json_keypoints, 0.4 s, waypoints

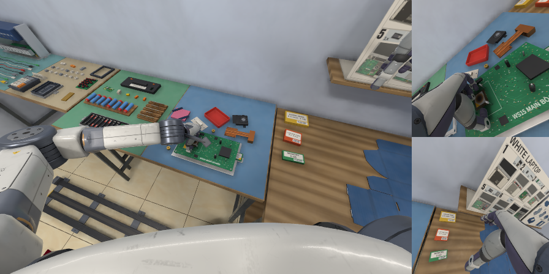R 410 -450 366, 0 0 -100, 62 -79 0, 96, tips 15 -12 123, 21 106 124, 4 106 125, -13 107 122, -28 104 102. L 488 11 22, 0 0 -100, -91 42 0, 29, tips 16 -17 107, 16 -77 108, 6 -44 74, -10 -40 66, -21 -39 60. Base. Head -5 54. Camera 123 -6 563, 59 -5 -81, -9 -100 0
{"right": {"points": [410.2, -449.9, 486.5, 374.5, -404.1, 366.5, 446.1, -495.3, 366.4], "thumb": [15.0, -12.0, 123.1], "index": [21.1, 105.6, 124.2], "middle": [4.0, 106.3, 125.3], "ring": [-12.5, 106.7, 121.6], "little": [-28.1, 104.4, 102.2]}, "left": {"points": [487.9, 11.5, 142.0, 465.7, 21.7, 21.9, 510.0, 0.9, 22.0], "thumb": [16.2, -16.7, 107.1], "index": [16.2, -77.4, 107.6], "middle": [5.9, -43.8, 73.9], "ring": [-9.9, -40.3, 66.1], "little": [-21.4, -39.0, 59.5]}, "base": [0.0, 0.0, 0.000], "head": [-0.089, 0.941]}

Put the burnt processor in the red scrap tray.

{"right": {"points": [410.2, -449.9, 486.4, 374.5, -404.2, 366.4, 446.1, -495.4, 366.4]}, "left": {"points": [487.7, 11.4, 140.0, 469.2, 19.9, 19.9, 506.3, 2.5, 20.0], "thumb": [16.2, -22.7, 106.0], "index": [16.2, -72.4, 107.6], "middle": [5.9, -43.8, 74.0], "ring": [-10.0, -40.4, 66.2], "little": [-21.4, -39.0, 59.9]}, "base": [0.1, 0.1, 0.001]}
